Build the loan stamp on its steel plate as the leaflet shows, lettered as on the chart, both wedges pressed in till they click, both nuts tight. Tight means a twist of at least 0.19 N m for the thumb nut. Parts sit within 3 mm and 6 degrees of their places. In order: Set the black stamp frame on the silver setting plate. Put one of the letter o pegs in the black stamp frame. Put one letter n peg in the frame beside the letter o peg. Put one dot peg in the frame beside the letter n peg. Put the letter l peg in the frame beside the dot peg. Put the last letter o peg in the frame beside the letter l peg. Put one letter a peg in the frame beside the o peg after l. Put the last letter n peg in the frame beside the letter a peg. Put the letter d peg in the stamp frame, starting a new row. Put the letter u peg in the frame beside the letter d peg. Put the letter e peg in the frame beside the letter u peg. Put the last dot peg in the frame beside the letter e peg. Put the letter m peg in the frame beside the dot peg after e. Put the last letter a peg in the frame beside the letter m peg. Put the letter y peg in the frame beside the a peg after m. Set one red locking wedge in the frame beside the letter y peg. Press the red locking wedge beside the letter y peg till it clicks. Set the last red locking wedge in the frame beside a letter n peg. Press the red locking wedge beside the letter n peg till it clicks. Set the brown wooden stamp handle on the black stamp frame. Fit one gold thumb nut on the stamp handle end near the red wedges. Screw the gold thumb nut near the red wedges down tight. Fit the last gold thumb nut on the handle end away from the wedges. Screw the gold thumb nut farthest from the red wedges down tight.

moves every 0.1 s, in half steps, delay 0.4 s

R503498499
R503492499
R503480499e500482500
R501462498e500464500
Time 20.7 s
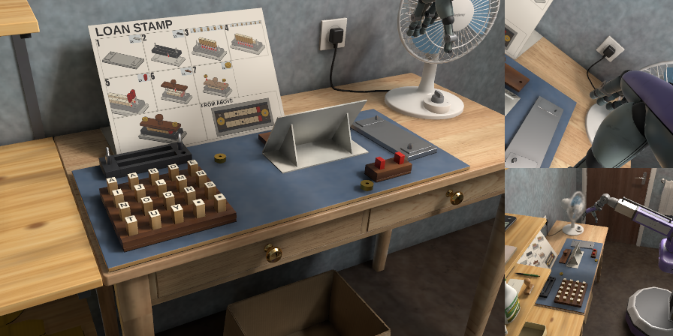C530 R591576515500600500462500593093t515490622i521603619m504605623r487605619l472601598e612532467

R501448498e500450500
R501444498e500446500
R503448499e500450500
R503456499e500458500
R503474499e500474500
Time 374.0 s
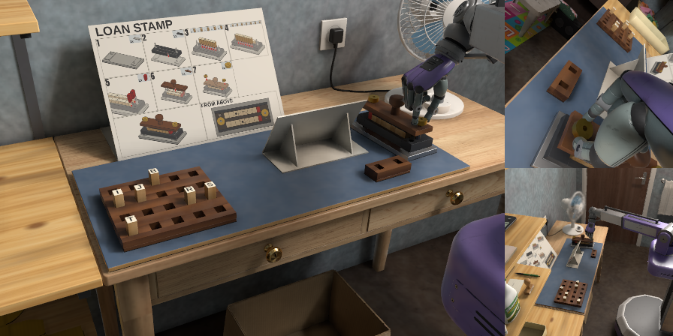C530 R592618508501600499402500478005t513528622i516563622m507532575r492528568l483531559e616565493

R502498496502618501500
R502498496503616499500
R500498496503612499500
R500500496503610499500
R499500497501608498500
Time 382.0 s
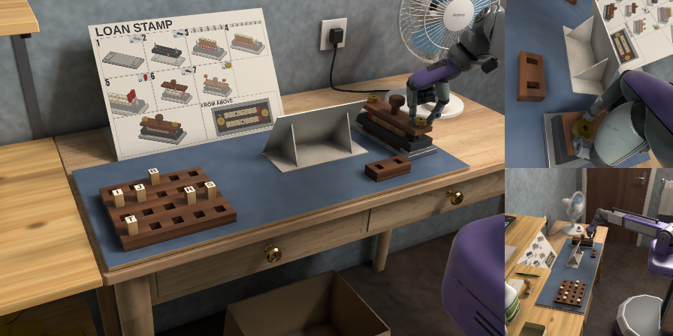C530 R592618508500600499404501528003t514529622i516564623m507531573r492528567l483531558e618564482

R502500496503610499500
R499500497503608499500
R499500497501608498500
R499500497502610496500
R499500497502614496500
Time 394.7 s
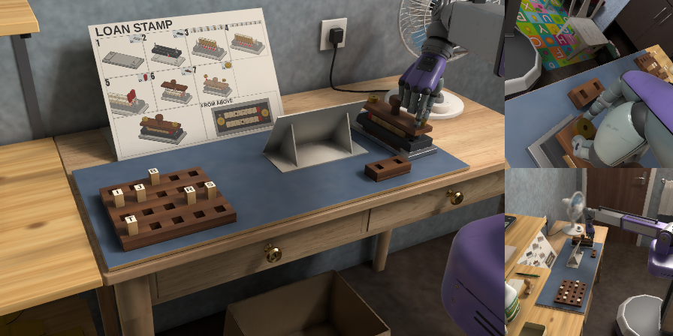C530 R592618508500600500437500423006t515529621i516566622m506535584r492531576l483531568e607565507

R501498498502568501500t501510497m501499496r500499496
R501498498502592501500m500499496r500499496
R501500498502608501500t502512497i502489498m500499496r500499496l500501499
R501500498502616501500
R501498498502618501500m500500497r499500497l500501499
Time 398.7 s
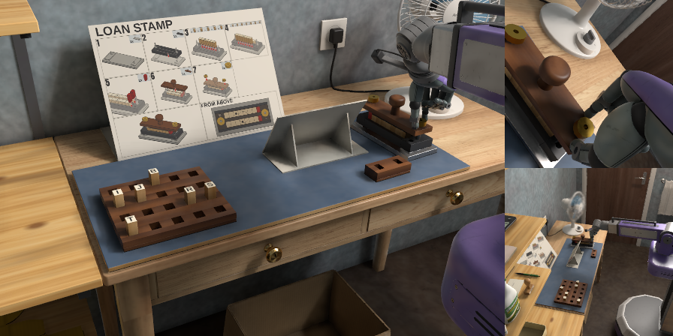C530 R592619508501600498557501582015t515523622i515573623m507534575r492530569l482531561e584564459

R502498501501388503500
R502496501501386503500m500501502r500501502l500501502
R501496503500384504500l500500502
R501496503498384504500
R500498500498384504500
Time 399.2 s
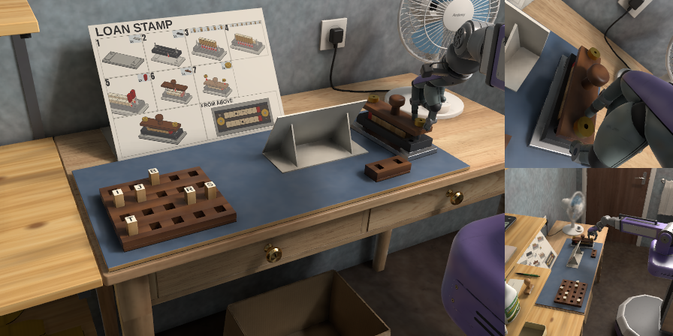C530 R592619508501600499467502594016t515523622i516573623m506535585r492530576l482532567e605564458

R500498500498386504500
R500498500497384501500
R502498501497384501500
R500498500497384501500
R502498501496388500500
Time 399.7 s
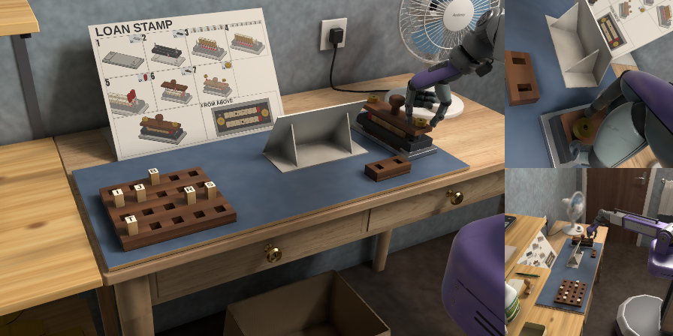C530 R592618508501600501403501525017t515523622i516573623m506536587r492531579l482532571e617564479

R500496500496422498500
R500496500498462499500
hold
hold
Rt500501500
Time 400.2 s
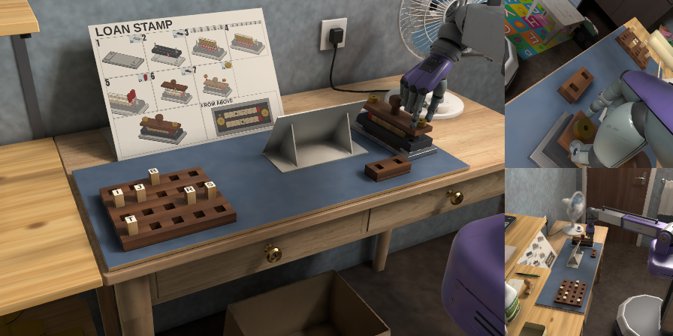C530 R592618508500600501425501434017t515523622i516573623m506536587r492531579l482532571e610565504

Rt500505500i500496500
hold
Rt500505500i500495500
Rt500504500i500495500
Rt500504500i500495500
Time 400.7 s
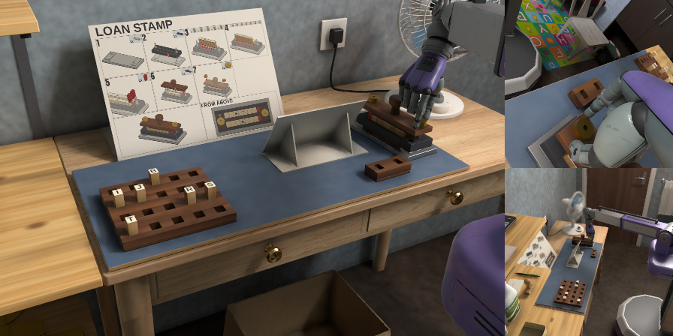C530 R592618508500600500437500422016t515523622i516573623m506536587r492531579l482532571e607565507

Rt500499500i500495499
Rt500504499r500500499
Rt501509497i501492499m500499497r500499496l501500498
Rt501514496i502488498m500498496l502499496
Rm500498496r500499496
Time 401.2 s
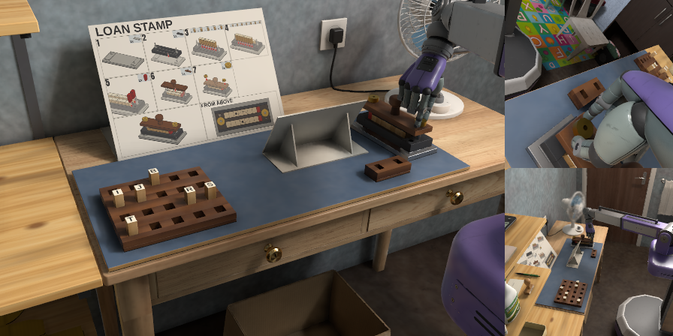C530 R592618508500600500437500422008t515528622i516567623m506536587r492531579l482532571e607565507

R501498498500508500500t501513496i502487497m500498496r500499496l502499496
R500500500500518500500m500498496r500499496l502499496
R500500500500538500500m500499496r500499496l501499496
R501500498500558500500m500499496r500499496l501499496
R501500498500582500500m500499496r500499496
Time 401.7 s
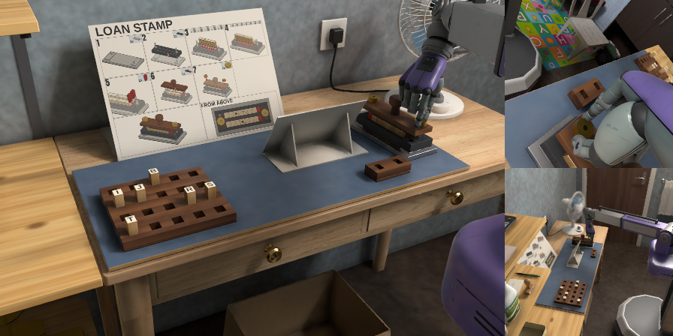C530 R592618508500600500436500423005t515529622i516565623m506534582r492530574l483531566e607565507

R501500498500600500500m500499496r500499496l501500498
R500500500502612501500m500499496r500499496l500501498
R500500500502616501500m500499496r500499496
R501500498502618501500
R501500498503618499500t502513496m500500497r500500497l500501499
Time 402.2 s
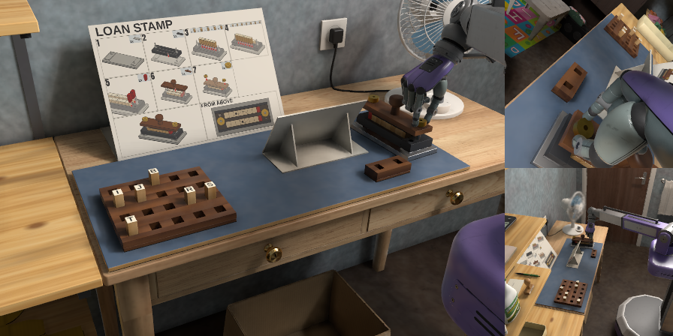C530 R592618508501600499408500460004t515530622i516565623m507533576r492529570l484529561e613565500

R501500498503618499500
R501500498503616499500
R501500498503612499500
R501500498503608497500t504513496m500501499r499501498l501500500
R501500498502606496500
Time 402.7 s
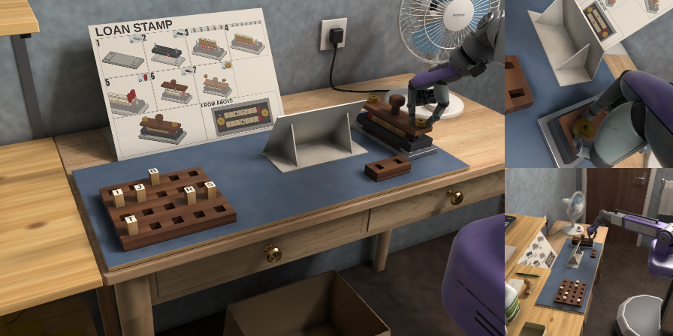C530 R592618508500600498417501556003t514530622i516565623m507532571r492528566l483531558e616565474

R499500497502606496500
R499500497502608496500
R501500498502610496500
R500500500500614496500
R500500500500616496500
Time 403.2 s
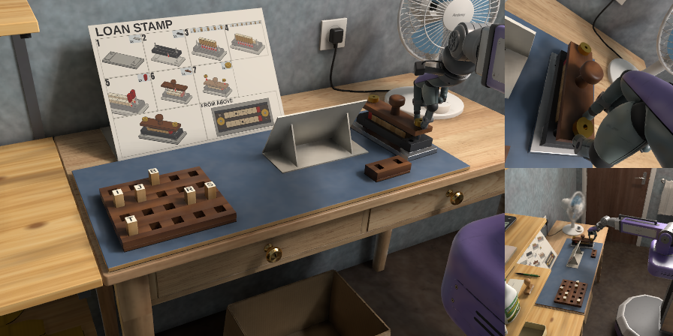C530 R592619508499600498498502600004t515530622i516565623m507533570r492529565l483531557e601564457

R500498500500618496500
R502498501499618497500
R502500501497618497500
R502500501497618497500
R500498500496598498500
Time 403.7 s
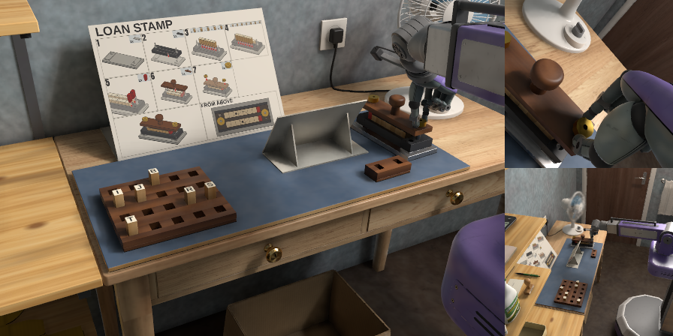C530 R592619508499600500581501558004t515530622i516566623m507533570r492529565l483531557e581564462

R501498498496556498500
hold
Rt505512496i501488497r500500498
Rt504509498i500492499
Rt503505499i500495499m500500501r500500499l500500501
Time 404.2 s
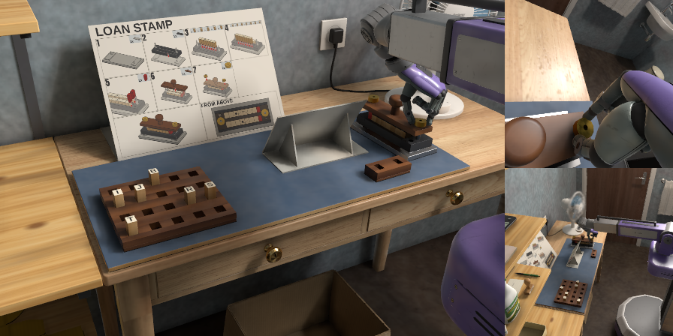C530 R592619508500600501595501469004t515530622i516565623m507533570r492529565l483531557e571565488

R502498501500496500500t500502500i500498500m500500501
R502498501500488500500t499500500i501500500m500500499r500500501l500500501
R500498500500452500500m500500499l501500500
R501498498500412500500t499500499i500501500
R502498496500386500500t500499500i500501500r500500499
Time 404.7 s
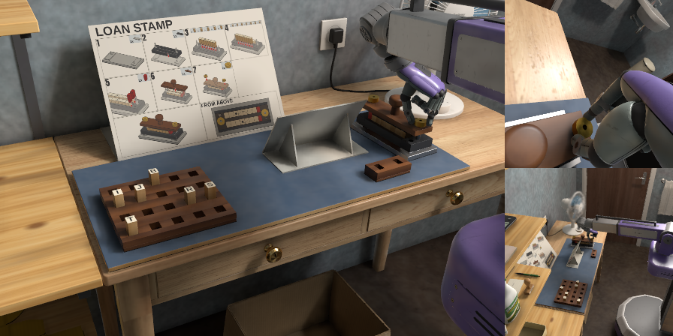C530 R592619508500600500595500468005t516529622i516566623m507533570r492528564l483531557e571565489

R502498496500380500500t500497500i500503500
R501498498500378500500t500496500i501504500
R503498499502380501500i500503500m500500502r499500501l500500502
R501498498501378503500t499497500i499502500m500501507r499500504l500499505
R503496499503380503500t500498500m500501506r499502509l499501507
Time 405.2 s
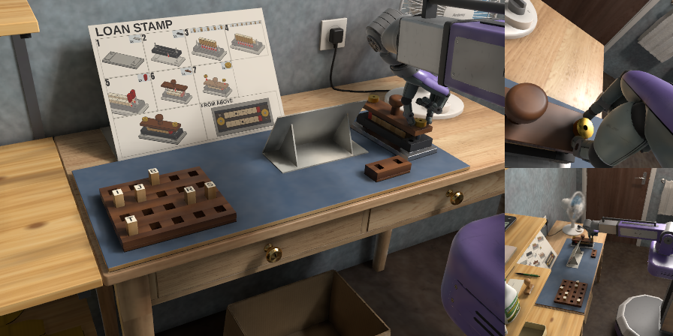C530 R592619508500600499596500528007t515528622i516568623m507533570r492528565l483531557e572565476

R503496499503384503500i499501500m500502510l500500507
R504496500504390502500m500502506r500501505l500502508
R503498499503392503500m500503505r500501503l500501503
R502498501501390503500i500501500m500501503r500501503l500501502
R502498501501386503500m499501505l500501502
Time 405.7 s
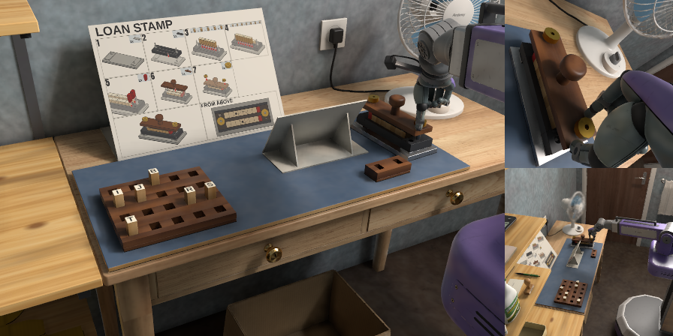C530 R592619508501600498525502597014t515523622i516572623m507533576r491529572l482531562e590564457

R502496501500382504500r500501502l500501504
R502496501500378504500
R502496501498378504500m500500501
R502498501497378503500
R500498500497378503500
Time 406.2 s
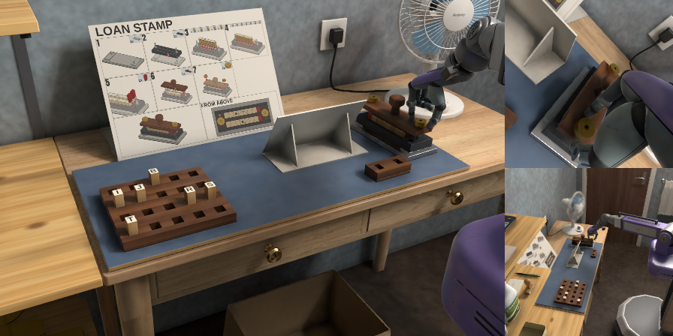C530 R592619508502600499436502577016t515523622i515572623m506536585r491531577l482532568e609564462

R500498500497378501500
R500498500497378501500
R502498501497404501500
R500496500497446501500
hold
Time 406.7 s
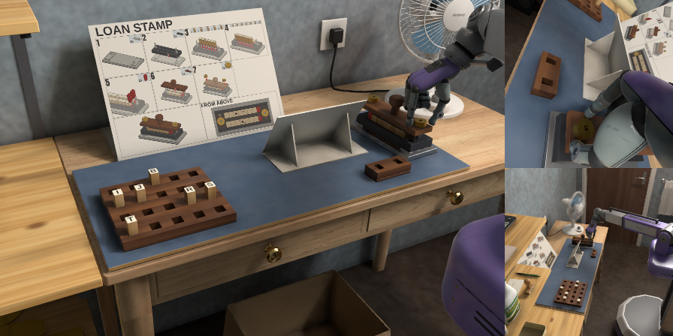C530 R592619508501600501401501484016t515523622i515573623m506536587r491532578l482532570e617565488

hold
hold
R500498500498512499500
R500500500498522499500
R501500498500518500500
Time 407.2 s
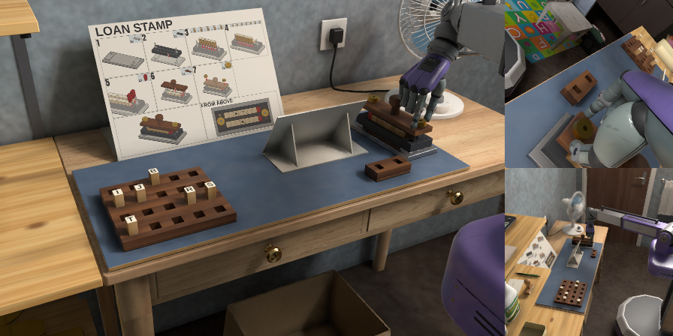C530 R592618508500600500424500435016t515523622i515573623m506536587r491532578l482532570e610565504

R501498498
hold
hold
hold
Rt500504500i500494500
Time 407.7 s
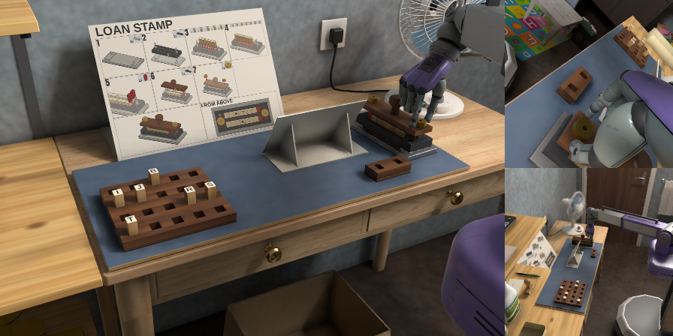C530 R592619508500600500418500443016t515523622i515573623m506536587r491532578l482532570e612565502

Rt500505500i500492499
Rt500505500i500493499
Rt500504500i500496500
Rt500504500i500504500
Rt500507498i500496499r500499499
Rt502523491i503478494m500499496r500499496l501499497
Rt505536480i507463484m500498496l501499496
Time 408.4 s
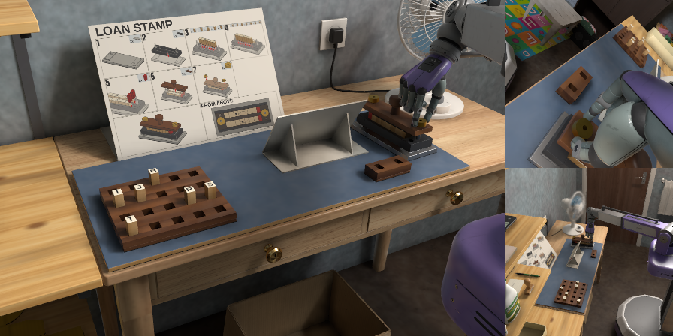C530 R592618508500600500418500443009t515527622i515566623m506536586r491532578l482532570e612565502

Rt506539477i508461481m500498496r500499496
Rt505539478i508460481m501498496r500499496l502499496
Rm501498496r500499496l501500496
Rm500499496r500499496l501500496
R501498498t505539477m500499496r500499496l501500496
